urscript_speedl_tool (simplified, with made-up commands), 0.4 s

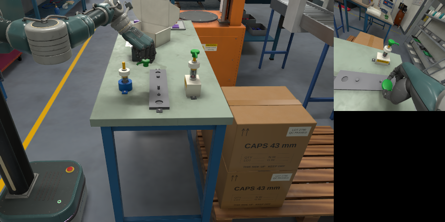R -76 415 969, 7 98 18, 94 0 -35, 15, tips 15 26 124, 16 68 125, 6 45 63, -10 42 56, -22 41 51. Base. Camera 554, 1 56 83, 100 -2 0

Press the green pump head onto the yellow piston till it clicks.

speedl(in_tool([-0.004, -0.057, -0.033, 0.14, 0.00, -0.69]), a=5)
rq_move(254)
set_thumb([0.000, 0.000, 0.000])
set_index([0.000, 0.000, 0.000])
set_middle([0.000, 0.000, 0.000])
set_ring([0.000, 0.000, 0.000])
set_little([0.000, 0.000, 0.000])
set_base([0.000, 0.000, 0.000])
